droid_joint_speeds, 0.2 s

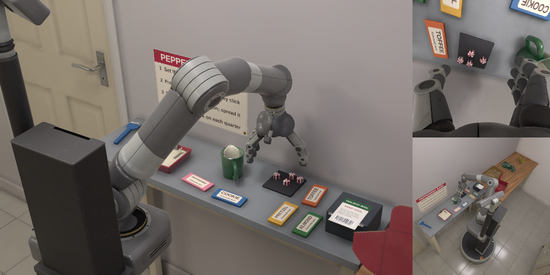R joints 79 34 69 108 -53 63 -112, 554 -204 107, 17 2 -99, -17 99 -1, 137, tips 0 -81 177, 30 79 179, 0 79 179, -30 78 179. Torso joints 669. Camera -762 -854 1049, 71 49 -51, 55 -84 -5

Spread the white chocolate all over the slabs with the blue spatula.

[0.01, -0.31, 0.28, -0.04, 0.23, 0.33, -0.03, 0.21, 0.000, 0.022, -0.004, 0.000, -0.041, -0.005, 0.000, -0.047, -0.005, 0.000, -0.040, -0.002, 0.000]
